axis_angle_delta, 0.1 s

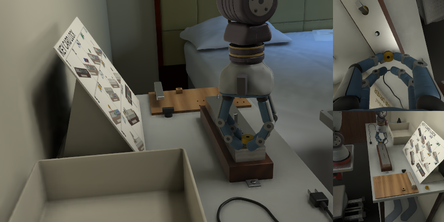R 666 134 882, -1 1 -100, -91 42 1, 19, tips 18 -18 146, 18 18 146, -18 11 145, -18 -11 145. Camera 855 799 1205, -6 -93 -36, -99 9 -5

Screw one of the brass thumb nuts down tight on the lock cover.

position: 0.7 -0.6 0.0; rotation: 0.00 0.00 -1.00 29.5; gripper: 0.1; thumb: 0.0 3.7 -2.3; index: 0.0 -4.9 -3.6; middle: 0.0 -4.1 -3.2; ring: 0.0 4.1 -3.3
